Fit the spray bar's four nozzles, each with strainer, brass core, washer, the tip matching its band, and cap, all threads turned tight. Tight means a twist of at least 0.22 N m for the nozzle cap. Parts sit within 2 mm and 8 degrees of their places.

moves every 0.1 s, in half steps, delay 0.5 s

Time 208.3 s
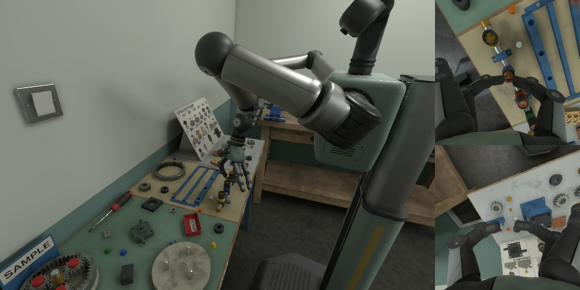C524 R561589543500600500444500417022t500479629i523602629m500519630r477602629e632501549 L512611423481597483434500575012t500517629i523401632m500488631r477405635e498496384

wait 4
L499500498501500502500
L498504496
L498508494
L498508494
L498508496
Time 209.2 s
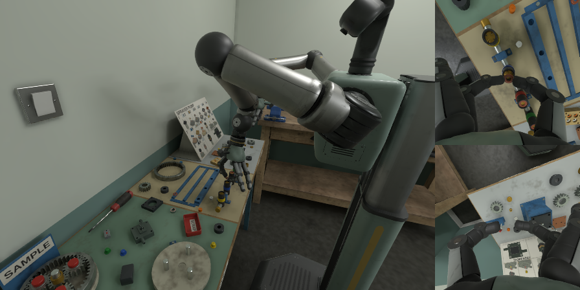C524 R561589543500600500444500417022t500479629i523602629m500519630r477602629e632501549 L513611423481597483434501576012t500517629i523401632m500488631r477405635e498496385

L501508497
L501506497
L501504497
L501502497
L501502497m500503498
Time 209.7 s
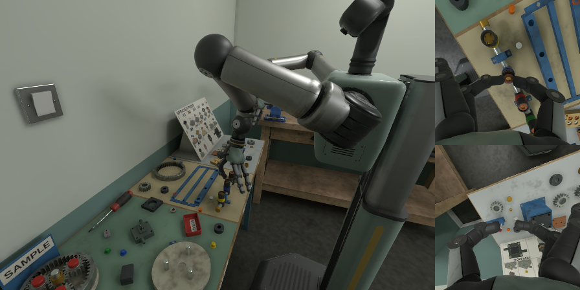C524 R561589543500600500444500417022t500479629i523602629m500519630r477602629e632501549 L512613422480597483434500576012t500517629i523401632m500488631r477405635e498497385

L501502497
L501502497
L501502497
L501498497
hold
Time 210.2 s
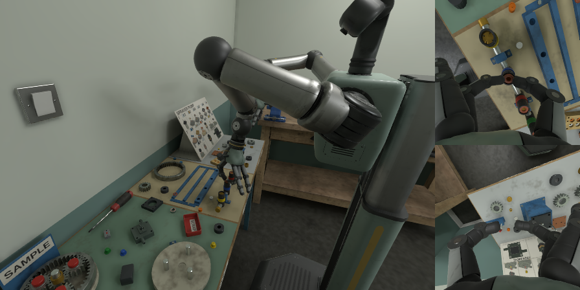C524 R561589543500600500444500417022t500479629i523602629m500519630r477602629e632501549 L512614422480597483434500575012t500517629i523401632m500488631r477405635e497499385

hold
hold
hold
hold
L502500499
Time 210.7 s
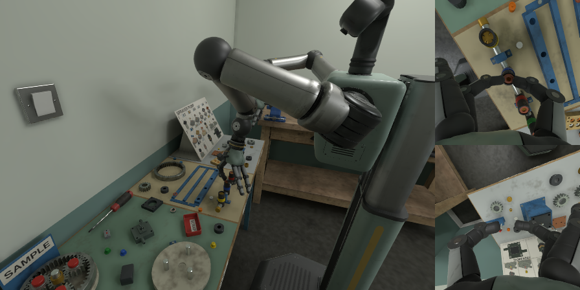C524 R561589543500600500444500417022t500479629i523602629m500519630r477602629e632501549 L512614422480597483434500575012t500517629i523401632m500488631r477405635e497499385

hold
L503500501
L504500500
hold
Lm500502499
Lt500499500m500501500
Lt500501500m500499500
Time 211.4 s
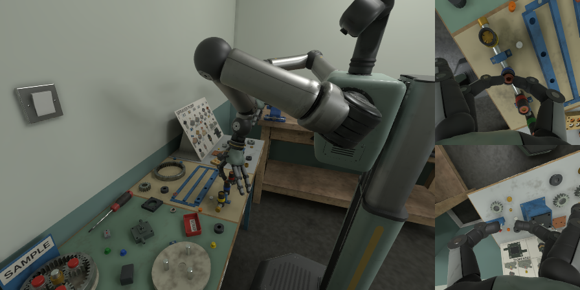C524 R561589543500600500444500417022t500479629i523602629m500519630r477602629e632501549 L512615423480597483434500575012t500517629i523401632m500488631r477405635e497499386

hold
Lt500502500m500498500
Lt500502500
Lt500505500m500496500
Lt500506501m500496500
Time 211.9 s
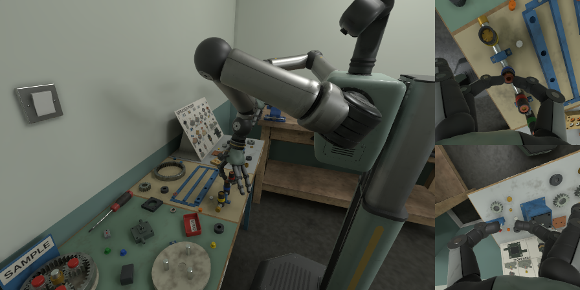C524 R561589543500600500444500417022t500479629i523602629m500519630r477602629e632501549 L512615423480597483434500575012t500517629i523401632m500488631r477405635e497499386

Lt500507500m500496500
Lt500502500i500499499m500496500r500497498
Lt500499500i500498498r500495496
Lt500497500i500497497r500494496
Lr500495496
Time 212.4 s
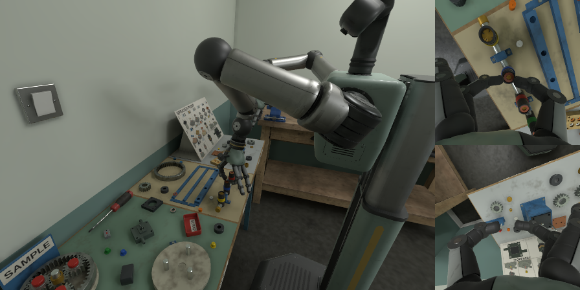C524 R561589543500600500444500417022t500479629i523602629m500519630r477602629e632501549 L513615423480597483434500575017t500520629i523401632m500485631r477405635e497499386

Li500498498
Lr500499499
Li500499499
Lr500497498
L501496497t500502500m500498500r500496496
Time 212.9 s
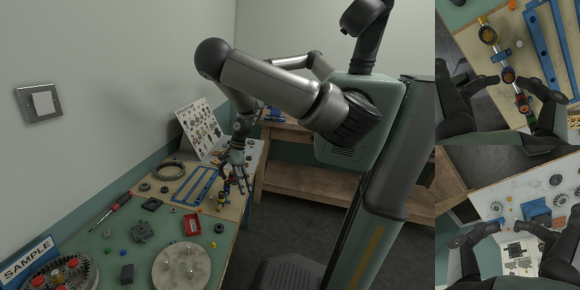C524 R561589543500600500444500417022t500479629i523602629m500519630r477602629e632501549 L512615423480597483434500575024t500522629i523399631m500481631r477400631e497499386

L504480500500496500500r500498498
L503464503502486499500
L485456506504466498500
L459458506505444496500
L427474502508422494500
L403496497511410495500e481522443
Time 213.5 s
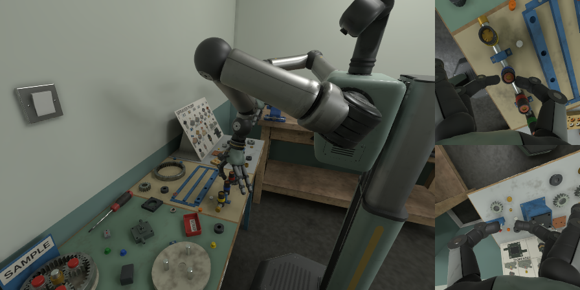C524 R561589543500600500444500417022t500479629i523602629m500519630r477602629e632501549 L513614423480597483434500576023t500521629i523398629m500480631r477399631e498499386

L393512492512404497500e481532449
L390520491513402501500e482540456
L392528491512400504500
L398532490511402506500
L403542490510402509500
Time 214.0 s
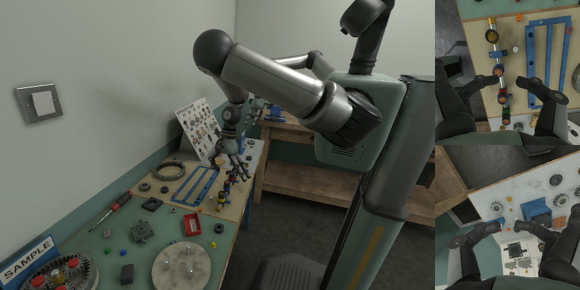C524 R561589543500600500444500417022t500479629i523602629m500519630r477602629e632501549 L504605425491598481410500543027t500523629i523397629m500479631r477398629e497496377

L413548493510408509500
L433554495508420510500
L457554496506436508500e494540500
L480542498503454507500e496532506
L494526500502472506500
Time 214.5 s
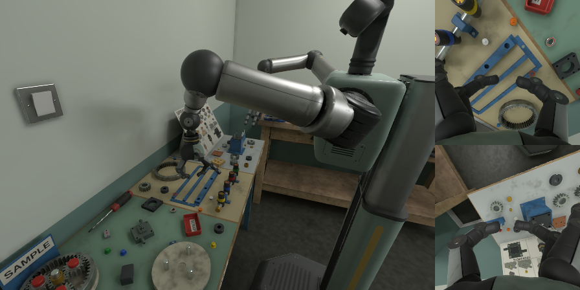C524 R561589543500600500444500417022t500479629i523602629m500519630r477602629e632501549 L475611423505599491412500453027t500523629i523398629m500479631r477398629e492507365

L502512499502486504500
L502502499
hold
hold
hold
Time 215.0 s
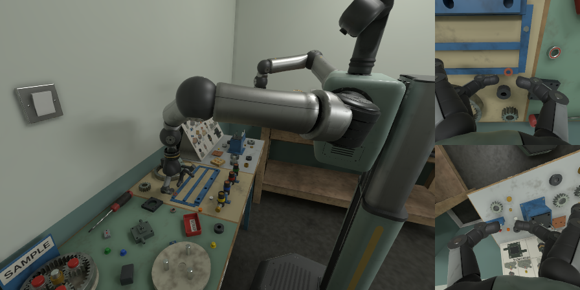C524 R561589543500600500444500417022t500479629i523602629m500519630r477602629e632501549 L459625422502600499462500408027t500523629i523398629m500479631r477398629e489520363

hold
hold
hold
L504498498
hold
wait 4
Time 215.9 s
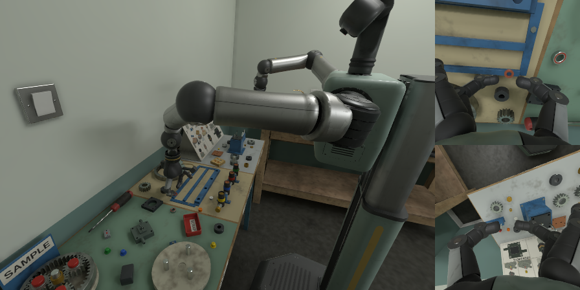C524 R561589543500600500444500417022t500479629i523602629m500519630r477602629e632501549 L458626422500600500468500405027t500523629i523398629m500479631r477398629e489521363

hold
L501500497
L501504497
L500508496
L500508496
L501508497
L501508497
L502506499
L502504499
hold
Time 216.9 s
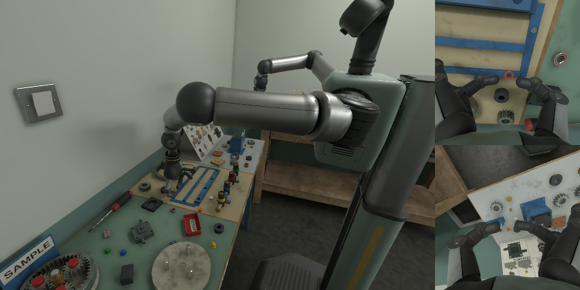C524 R561589543500600500444500417022t500479629i523602629m500519630r477602629e632501549 L459628422500600500468500405027t500523629i523398629m500479631r477398629e489522363

L501502497
L501502497
L501502497
L501504497
L501498497m500499500
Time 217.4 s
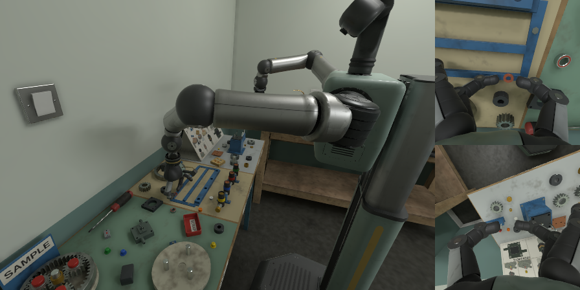C524 R561589543500600500444500417022t500479629i523602629m500519630r477602629e632501549 L459630422500600500468500405027t500523629i523398629m500479631r477398629e489523363

hold
hold
hold
hold
hold
Lt500499500m500501500
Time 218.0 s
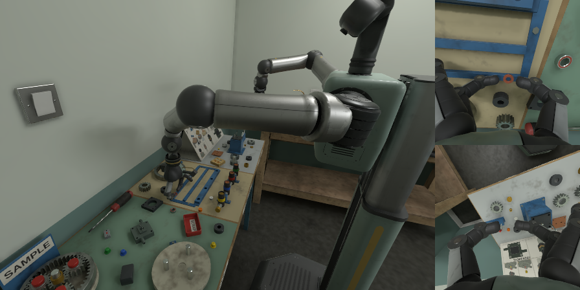C524 R561589543500600500444500417022t500479629i523602629m500519630r477602629e632501549 L459630422500600500468500405027t500523629i523398629m500478630r477398629e489524363

Lt500496500m500504500
Lt500495500m500505500
Lm500505500
Lt500497500m500505500
Lt500497500m500505500
Lt500497500m500505500
Lt500497500m500505500
Lt500496500m500505500
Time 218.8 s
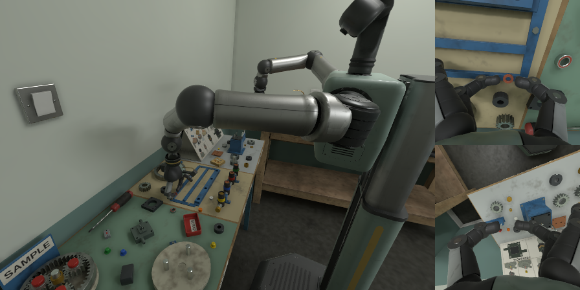C524 R561589543500600500444500417022t500479629i523602629m500519630r477602629e632501549 L458630422500600500468500405021t500520629i523398629m500481630r477398629e489524363

Lt500500499i500501501m500501499
Li500503503m500501499r500503503
Li500504504r500505504
Lt500498499i500505504m500503499
Lr500503502
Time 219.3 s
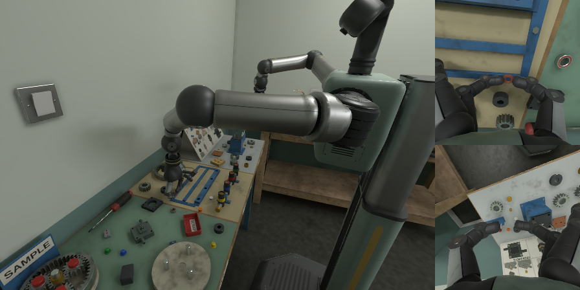C524 R561589543500600500444500417022t500479629i523602629m500519630r477602629e632501549 L458630422500600500468500405012t500517629i523398629m500487631r477398629e489524363

Li500501501r500503502
Li500502501
Li500502502
Li500502501
L502490499i500501501
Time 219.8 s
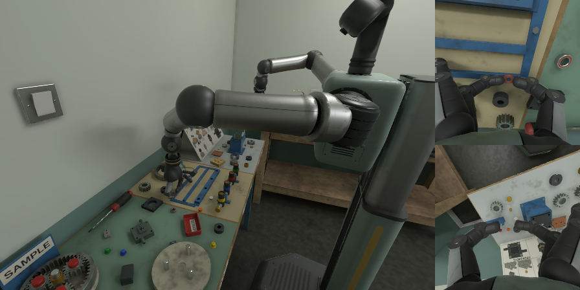C524 R561589543500600500444500417022t500479629i523602629m500519630r477602629e632501549 L459630422500600500468500405012t500517629i523402633m500488630r477403633e489524363

L502478499i500500499
L517458493500502500500i500501500
L541438485499506498500
L567430479497522493500
L588434472495540487500
L602444469492548486500e510456483
L606448469489552485500e514438496
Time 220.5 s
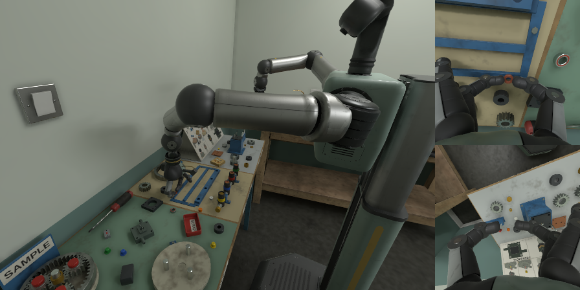C524 R561589543500600500444500417022t500479629i523602629m500519630r477602629e632501549 L459628422500600500468500405012t500517629i523405635m500487631r477405635e489523362

L607456466488552486500e513448510
L608466464486550486500e511456511
L596492465486544488500e509464527
L577516466487538490500e503480533
L547528476492528492500e498504531
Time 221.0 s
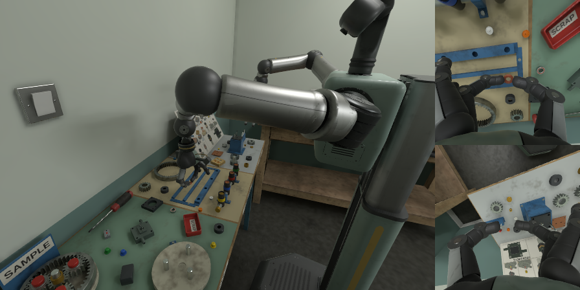C524 R561589543500600500444500417022t500479629i523602629m500519630r477602629e632501549 L478612416506600496444500417012t500517629i523406635m500487631r477405635e491512353

L520528485496518495500e496510521
L509518490497510497500e495510515
L505506496e497506508
hold
hold
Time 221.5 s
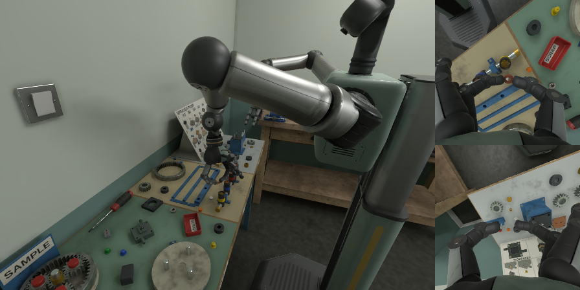C524 R561589543500600500444500417022t500479629i523602629m500519630r477602629e632501549 L504607407511597480414499448012t500517629i523406635m500487631r477405635e494501357

hold
hold
hold
hold
hold
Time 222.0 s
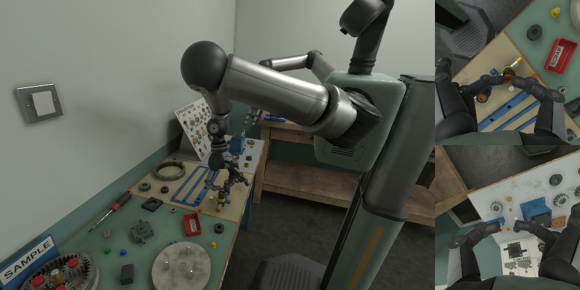C524 R561589543500600500444500417022t500479629i523602629m500519630r477602629e632501549 L507611405511597476410500456012t500517629i523406635m500487631r477405635e493502360

hold
L501502497
L500506496
L500508494
L500508494
L502508495
L503506497
L503506497
L501504497
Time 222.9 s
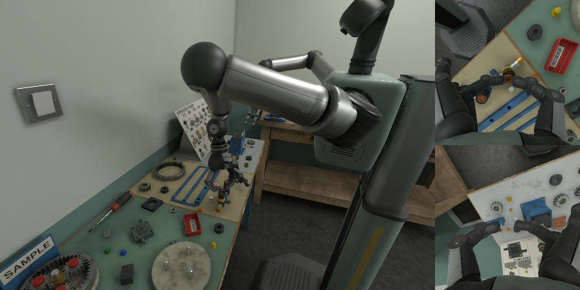C524 R561589543500600500444500417022t500479629i523602629m500519630r477602629e632501549 L507612405511597477410500456012t500517629i523406635m500487631r477405635e493503360

L501504497
hold
L501502497
L499502498
L501498497
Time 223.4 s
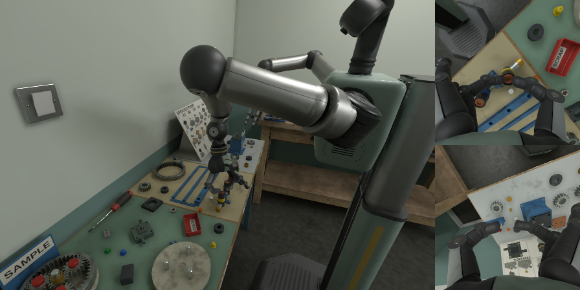C524 R561589543500600500444500417022t500479629i523602629m500519630r477602629e632501549 L507614405511597477410500456012t500517629i523406635m500487631r477405635e493504360

hold
hold
hold
hold
hold
L500500500
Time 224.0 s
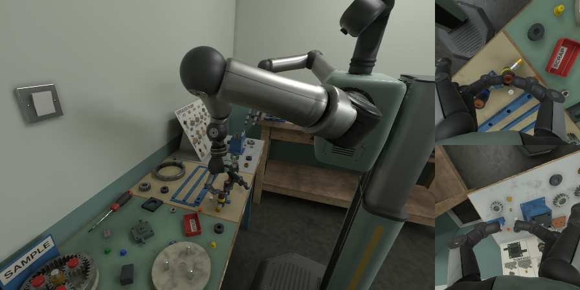C524 R561589543500600500444500417022t500479629i523602629m500519630r477602629e632501549 L507614405511597477410500456012t500517629i523406635m500487631r477405635e493505360

L499500503
L500500504
L499500503
hold
Lt500499500
Lm500501500
Lt500501500m500499500
hold
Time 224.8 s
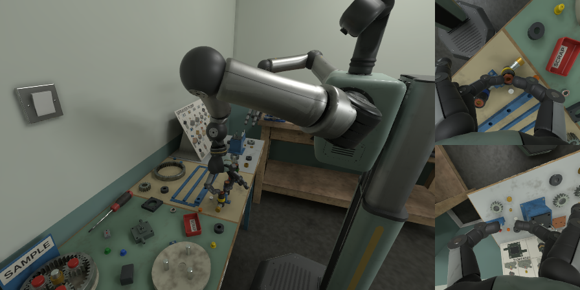C524 R561589543500600500444500417022t500479629i523602629m500519630r477602629e632501549 L506615405511597476410500456012t500517629i523406635m500487631r477405635e493505360

Lt500502500m500498500
Lt500502500m500498500
Lt500505500m500496500
Lt500506500m500494500
Lt500506500
Lt500502500i500497498r500497498
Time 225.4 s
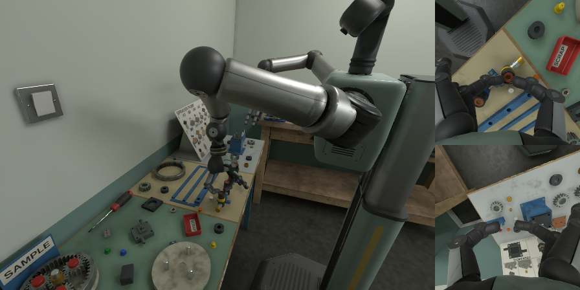C524 R561589543500600500444500417022t500479629i523602629m500519630r477602629e632501549 L506615406511597477410500456012t500517629i523406635m500487631r477405635e493505360

Lt500499500i500495496r500495496
Li500494496r500494496
Li500495496
Li500496497r500497498
hold
Rt500500501 Lr500499499
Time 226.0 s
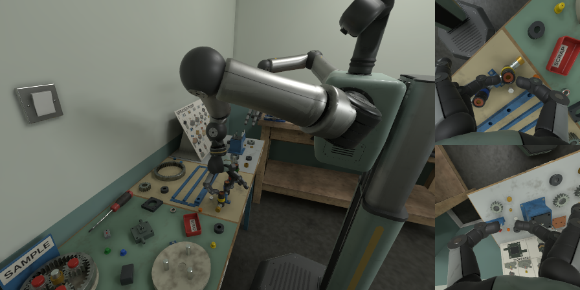C524 R561589543500600500444500417022t500479629i523602629m500519630r477602629e632501549 L506615406511597477410500456025t500523629i523405635m500481631r477404634e493505361

Rt500494507m500506506
Rt500479515m500523515
Rt500458517m500542517 Lr500498498
Rt500455511m500548510
Rt500462503
Rm500518498
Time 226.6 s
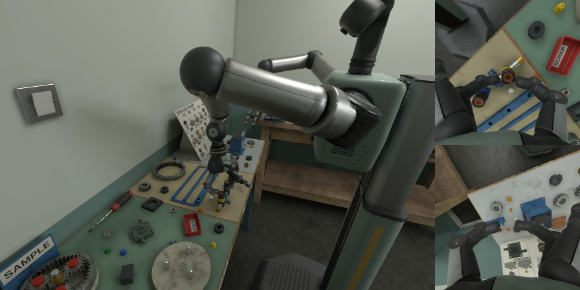C524 R561589543500600500444500417022t500479629i523602629m500519631r477602629e632501549 L506615406511597477410500456023t500521629i523397629m500480631r477398630e493505360

Rt500488498
hold
Rt500501500m500499500 L502496499
R501492497500506500500t500506500m500495500 L499480503502496499500
R500484500500512500500t500509500m500491500 L493462503503486501500
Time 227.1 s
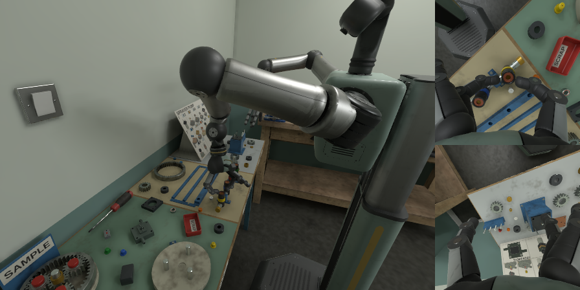C524 R561589543500600500444500417121t500432647i523602629m500571648r477602629e632501549 L506615406511597477410500456023t500522629i523397629m500480631r477399631e493505360

R494476507500518500500t500510499m500490499 L473446492507456506500
R488472514500526500500t500510499m500489499 L451438475510426509500
R481472521500534500500t500508499m500490499e478474489 L434440456512410512500e524494386
R474476530503540501500t500507500m500489500e470470486 L425450444511404515500e530502390
R469482539503544501500t500506500m500489501e463480489 L422458442507404517500e531510407
R466488544500546500500t500506500m500488501 L425462444502408516500e528512426
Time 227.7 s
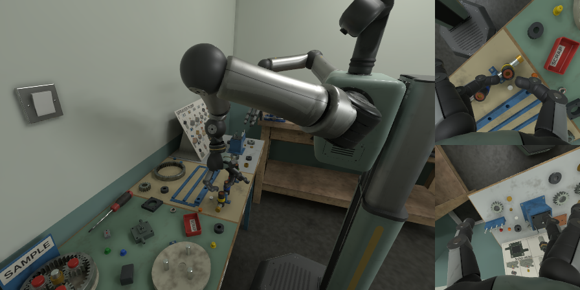C524 R561588543500600499441500420121t500430646i523602629m500569647r477602629e632501549 L505610406512597478412500452023t500522629i523397629m500480631r477399631e493503358

R465492547500548500500t500507499m500488500 L435466453500420515500e520506455
R464494549501548502500t500508500m500489500 L446472464499434513500
R463496548501548502500t500508500m500489500 L463480474498454510500
R465498545503548501500t500509500m500489500 L480486482496472506500
R465500545503548501500t500509500m500488500 L492492492497486503500
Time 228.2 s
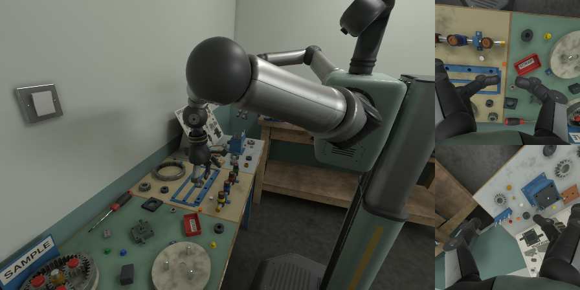C524 R555582551500600500418500443093t500442645i523602629m500552646r477602629e627496547 L487596395510599498476500403023t500522629i523397629m500480631r477399631e501502330

R465502547500548500500t500509500m500488500
R470508543500544500500t500509500m500488500
R472514537503540501500t500509500m500488500
R477520529503538501500t500511500m500494500
R483528522501536502500t500512500m500495500
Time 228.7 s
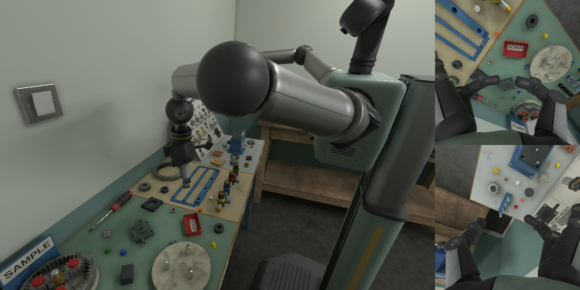C524 R544581564500600500401500486067t500451645i523602629m500536647r477602629e614496545 L474589386501600500530500405023t500522629i523397629m500480631r477399631e504504321

R492536512501534502500t500512500
R499544503501536502500t500512500
R502552499501542502500t500502499m500497499e494530507
R502558499503546501500t500503499i500497503m500494498r500497503e492532506
R502558499502548499500t500503500i500501500m500500499r500501500
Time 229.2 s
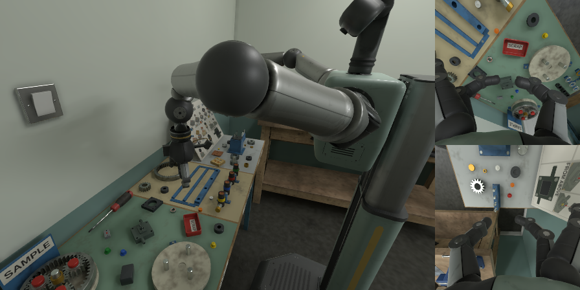C524 R535584575501600500404501527039t500463645i523602629m500520647r477602629e601501542 L473589386500600499532499405023t500522629i523397629m500480631r477399631e504503321

R501560497500550500500t500505500m500502500
R501560497501548502500i500501499
R504556498501544502500t500501500m500499500
R504552498501542502500t500502499i500499501m500495499r500498501
R502546499501538502500t500501500i500502498m500501500r500501499
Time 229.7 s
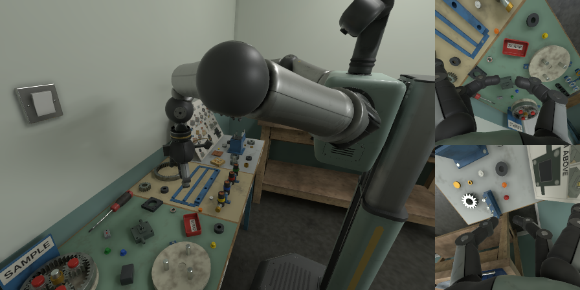C524 R534597577500600500421500561024t500474645i523602629m500516646r477602629e599509544 L474589386500600499532499405023t500522629i523397629m500480631r477399631e505504321

R502538499501532502500t500504499i500501499m500497499r500500499
R501532497500528500500t500501500i500503497m500503501r500504496
R504524498500522500500
R501518497501516502500r500502498
R504512498501512502500
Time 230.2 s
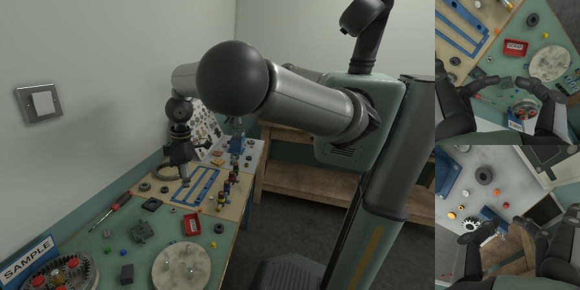C524 R534613577500600500454500589020t500478645i523600631m500516646r477601631e598519546 L473589386500600499532499405023t500522629i523397629m500480631r477399631e505504321

R502508499500508500500
R502504499r500502498
hold
hold
Rr500504497
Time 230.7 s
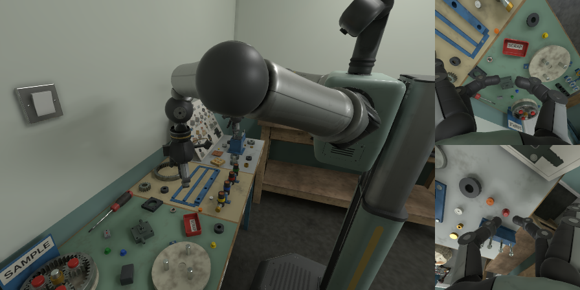C524 R534622577500600500478500597019t500480644i523600631m500517646r477598633e597525546 L473589386500600499532499405023t500522629i523397629m500480631r477399631e505504321

hold
hold
Rr500504496
Rr500504496
hold
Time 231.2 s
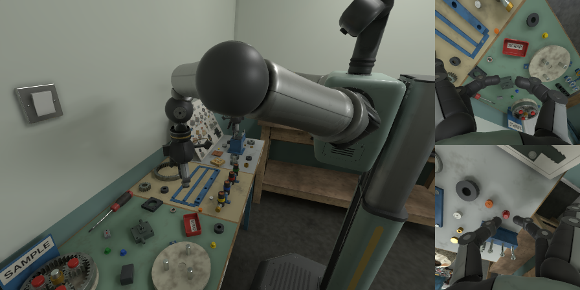C524 R534623577500600500481500598019t500480644i523600631m500517646r477595635e597526546 L473589386500600499532499405023t500522629i523397629m500480631r477399631e505504321

R504498500r500503498
hold
Rr500504496
hold
R501498497r500502498
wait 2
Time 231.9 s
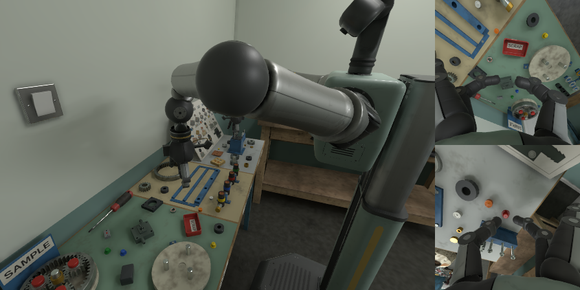C524 R534623577500600500481500598019t500480644i523600631m500517646r477599632e597526546 L473589386500600499532499405023t500522629i523397629m500480631r477399631e504504321

hold
R504500498
R503506497
R505510496
R505508496
R505508496
R503508497
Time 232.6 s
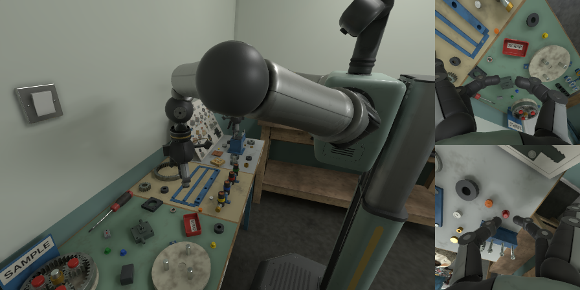C524 R534623577500600500481500598019t500480644i523600631m500517646r477603629e597526546 L473589386500600499532499405023t500522629i523397629m500480631r477399631e504504321

R502508499
R502510499
R504508498
R501504497
R501502497
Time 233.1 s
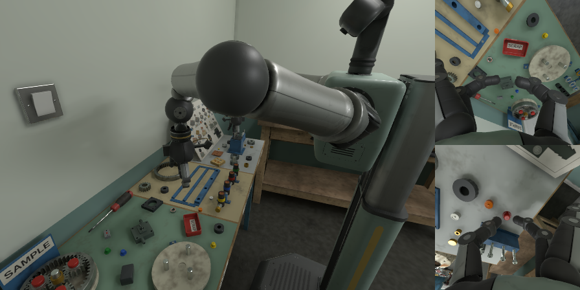C524 R535626576500600500481500598019t500480644i523600631m500517646r477603629e597528546 L473589386500600499532499405023t500522629i523397629m500480631r477399631e504504321

R502502499
R502502499
R502502499
R502498499t500500501
hold
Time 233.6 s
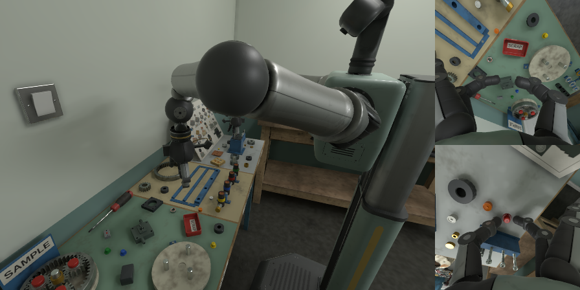C524 R535628576500600500481500598019t500480644i523600631m500517646r477603629e597529546 L473589386500600499532499405023t500522629i523397629m500480631r477399631e504504321

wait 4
Rt500503500m500498500
Rt500506500m500495500
hold
Rt500506500m500495500
Rt500506500m500495500
Rt500501500m500499500
Rt500502499i500501499m500497499r500498502
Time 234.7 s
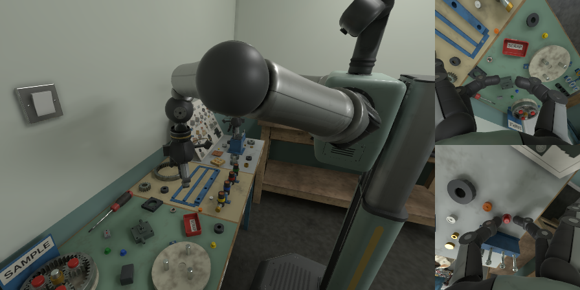C524 R535629576500600500481500598018t500481645i523600631m500517646r477603629e596529546 L473589386500600499532499405023t500522629i523397629m500480631r477399631e504504321

Ri500500499m500496498r500496504
Rt500504498i500499501m500494498r500495505
Rt500504499
Rm500495499r500499501
hold
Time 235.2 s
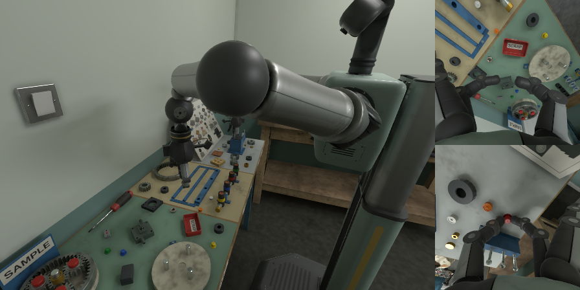C524 R535628576500600500481500598010t500486646i523600631m500513647r477603629e596529546 L473589386500600499532499405023t500522629i523397629m500480631r477399631e504503321

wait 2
R504480498500496500500
R503454497500492500500
R502420488499482503500
R502398478499472503500
R498390460499468503500e517434499
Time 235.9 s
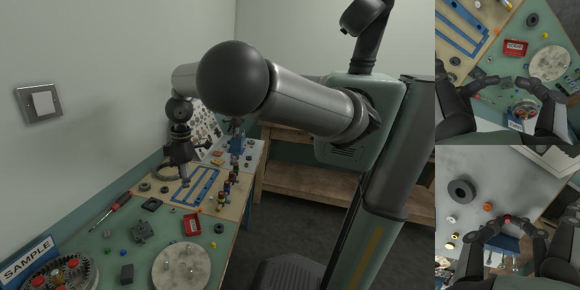C524 R535629576500600500481500598009t500486645i523599633m500512647r477599632e596529546 L473589386500600499532499405023t500522629i523397629m500480631r477399631e504504321

R494396440499466503500e513430495
R492412419498466501500e511430489
R492436402498466501500e504444488
R488454388498466501500e500462489
R487472386496468502500e490468487
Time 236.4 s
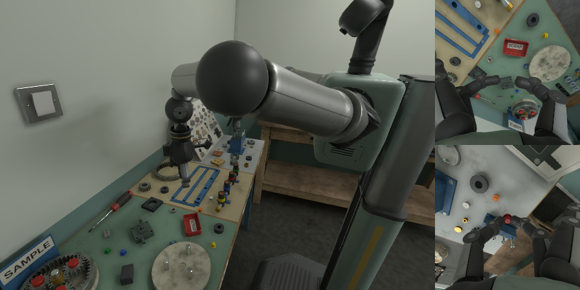C524 R535614574499600500468500595009t500486645i523599633m500513647r477599632e601521547 L473589386500600499532499405023t500522629i523397629m500480631r477399631e504504321

R486486382496466502500e482468482
R487496380496466502500e473480483
R488506377496466502500e468494485
R487512380496466502500e457498481
R488518382496466502500e451502477
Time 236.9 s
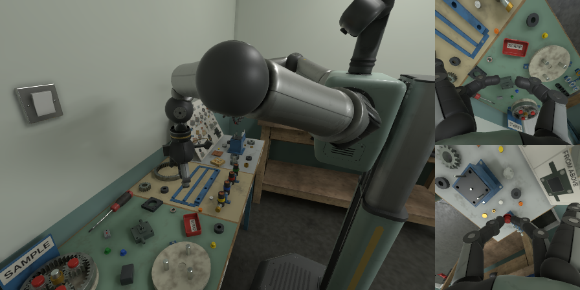C524 R532592551497600498440500580009t500486645i523599633m500513647r477599632e606505546 L473589386500600499532499405023t500522629i523397629m500480631r477399631e504503321

R486522382496466502500e446506475
R488524382496466502500e440510471
R488522382496466502500e437518468
R488524382496466502500e432520461
R486524382496466502500e431516453
